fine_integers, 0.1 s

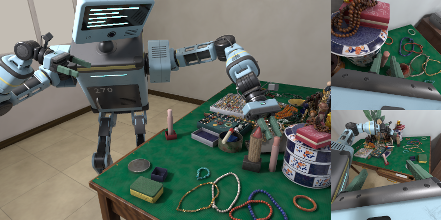R 413 -56 318, 12 92 -37, 99 -14 -3, 110. L 665 594 128, 77 17 -61, 21 -98 -1, 25. Camera 1335 219 532, -92 4 -40, 6 100 -4
41333,-5598,31830,-16087,-13702,-10692,11000,66482,59433,12829,-27198,-2867,-13294,2546

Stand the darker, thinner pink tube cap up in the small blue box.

41344,-5616,31800,-16083,-13700,-10689,11000,67542,59668,12522,-27188,-2867,-13297,2546
